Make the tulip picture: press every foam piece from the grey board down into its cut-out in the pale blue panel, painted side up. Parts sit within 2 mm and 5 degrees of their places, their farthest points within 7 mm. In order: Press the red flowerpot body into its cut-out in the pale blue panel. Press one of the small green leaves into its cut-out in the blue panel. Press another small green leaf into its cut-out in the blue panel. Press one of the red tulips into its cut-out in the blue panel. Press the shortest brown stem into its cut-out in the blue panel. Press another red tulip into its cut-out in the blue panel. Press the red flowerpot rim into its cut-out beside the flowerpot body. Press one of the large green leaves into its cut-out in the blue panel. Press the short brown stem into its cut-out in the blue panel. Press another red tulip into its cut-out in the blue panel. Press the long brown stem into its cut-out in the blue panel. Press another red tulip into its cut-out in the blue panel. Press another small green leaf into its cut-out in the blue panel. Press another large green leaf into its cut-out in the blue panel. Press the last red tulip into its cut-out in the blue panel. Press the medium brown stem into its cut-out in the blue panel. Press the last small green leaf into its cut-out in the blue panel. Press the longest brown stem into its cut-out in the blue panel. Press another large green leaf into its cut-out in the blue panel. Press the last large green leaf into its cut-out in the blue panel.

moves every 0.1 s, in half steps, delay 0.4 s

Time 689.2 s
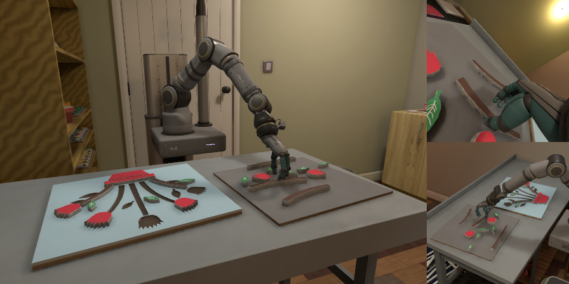C514 R551573432500600500530500404029t513519605i518560605m504560605e503480508

R498518500t500504499i500496499m500497499
Rt500502500i500498500m500498500
Rt500502500i500498500m500499500
Ri500498500
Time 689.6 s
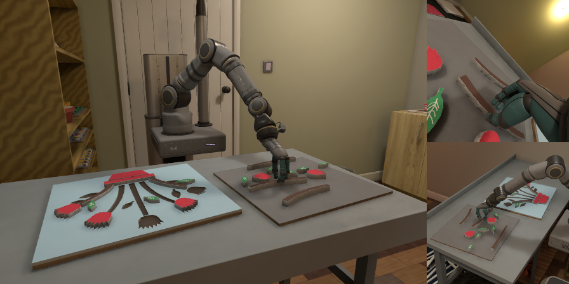C514 R551576432500600500529500404018t513524605i518555605m503555605e505482508

Rt500503499i500497499
Rt500504499i500497499m500498499
hold
hold
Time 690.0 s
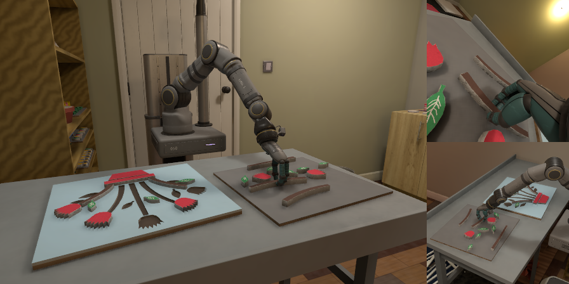C514 R551578432500600500529500404012t513527605i518551606m503552605e506483508

R498484500m500499500
R496468499500498498500
R486448497500488498500
R472440496502478500500
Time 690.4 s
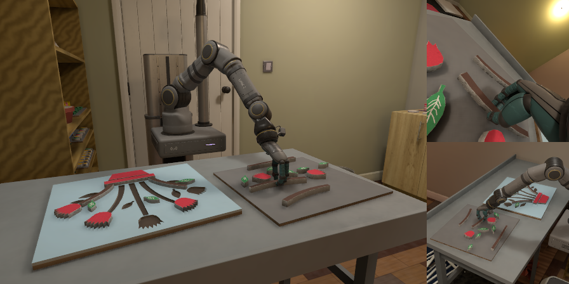C514 R551578432500600500529500404011t512528605i518550605m503551605e506483508

R450444494502464500500
R435454490502456500500
R420468490500450500500
R417478489500448500500
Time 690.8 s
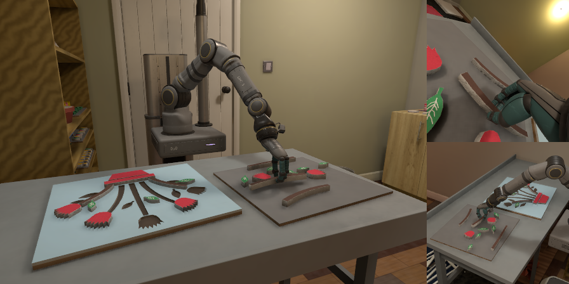C514 R550573432500600500531500405010t512528605i518550605m503551605e501479508

R413486488500448500500
R413492488500448498500
R411494488500448498500
R411494486500446498500
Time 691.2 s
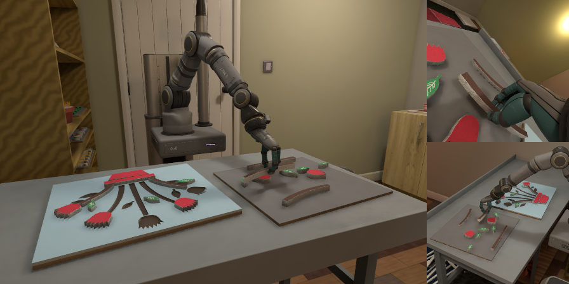C514 R540567431500600501552501415010t512528605i518550605m503551605e483473501

R409492485500446498500
R409494485498446498500
R409494485498448498500
R409496485498448498500
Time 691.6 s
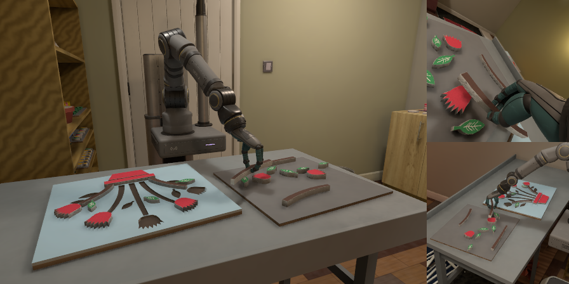C514 R527566430499600501574501432010t512528605i518550605m503551605e460476493

R409496485500448498500e410574491
R409498487500448498500e424572494
R411498488500448500500e440568494
R410500490500448500500e457560493
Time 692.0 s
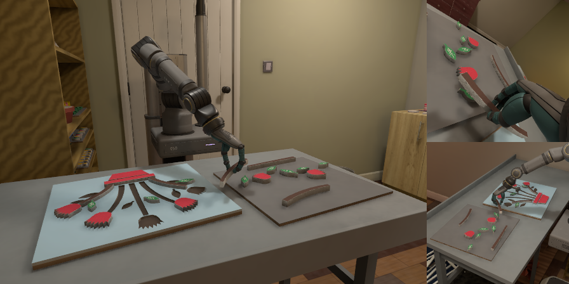C514 R513566428499600500590501456010t512528605i518550605m503551605e441486490

R410500490500448500500
R410502490502448500500
R412500490502446500500
R413500488500446500500
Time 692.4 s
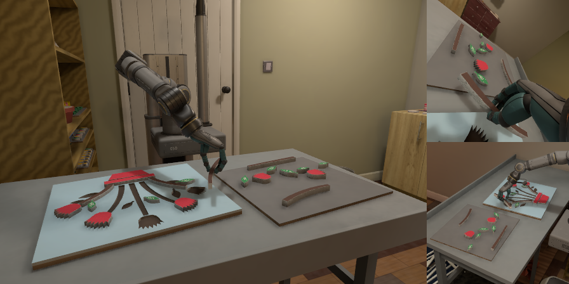C514 R499565426500600500599500483010t512528605i518550605m503551605e430496489

R413500488500446500500
R412502490500448502500
R412508490500448502500
R414514490500448502500
